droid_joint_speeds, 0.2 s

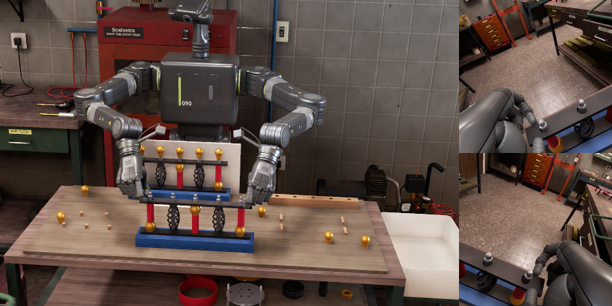R joints 85 23 -85 64 67 -51 54, 678 -77 1022, 4 31 -95, 100 -2 3, 11, tips 19 28 107, 21 64 110, 6 45 63, -10 43 56, -22 42 51. L joints 86 36 -85 63 80 -48 34, 680 212 1023, 3 -29 -96, -100 1 -3, 12, tips 17 -27 108, 18 -63 110, 6 -45 63, -10 -43 56, -22 -42 51. Torso joints 343. Base. Camera 2193 250 1755, -93 -6 -35, -7 100 3

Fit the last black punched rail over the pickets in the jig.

[0.00, 0.01, 0.00, 0.02, -0.01, 0.00, 0.01, 1.00, 0.000, 0.000, 0.000, 0.000, 0.000, 0.000, 0.000, 0.000, 0.000, 0.000, 0.000, 0.000, 0.000, 0.000, 0.000, 0.00, 0.01, 0.00, 0.01, 0.00, 0.00, 0.00, 1.00, 0.000, 0.000, 0.000, 0.000, 0.000, 0.000, 0.000, 0.000, 0.000, 0.000, 0.000, 0.000, 0.000, 0.000, 0.000, 0.000, 0.000, 0.000, 0.00]
